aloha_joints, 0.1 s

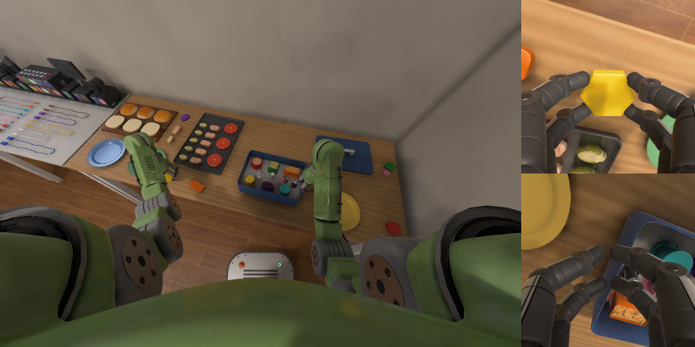R joints 2 -16 40 92 114 155 16, 428 -210 124, 0 0 -100, -10 99 0, 3, tips 18 -10 146, 18 9 146, -18 9 146, -18 -9 146. L joints 31 25 13 58 141 116 20, 521 464 53, 1 2 -100, 1 100 2, 34, tips 18 25 146, 18 -25 146, -18 -25 146, -18 25 146. Torso joints 751. Base. Head 0 60. Camera 100 2 820, 49 0 -87, 0 -100 0
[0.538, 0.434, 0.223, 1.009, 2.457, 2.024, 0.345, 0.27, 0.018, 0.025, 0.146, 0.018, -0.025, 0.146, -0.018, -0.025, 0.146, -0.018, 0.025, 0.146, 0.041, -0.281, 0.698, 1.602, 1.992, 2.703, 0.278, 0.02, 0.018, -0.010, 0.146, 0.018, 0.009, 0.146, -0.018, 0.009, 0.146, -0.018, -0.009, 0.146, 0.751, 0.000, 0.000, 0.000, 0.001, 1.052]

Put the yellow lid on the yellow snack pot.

[0.441, 0.288, 0.319, 1.151, 2.370, 2.161, 0.313, 0.15, 0.018, 0.017, 0.144, 0.018, -0.013, 0.143, -0.018, -0.014, 0.144, -0.018, 0.013, 0.143, 0.041, -0.280, 0.697, 1.602, 1.993, 2.702, 0.279, 0.03, 0.018, -0.009, 0.147, 0.018, 0.010, 0.146, -0.018, 0.010, 0.147, -0.018, -0.010, 0.146, 0.751, 0.000, 0.000, 0.000, 0.001, 1.052]
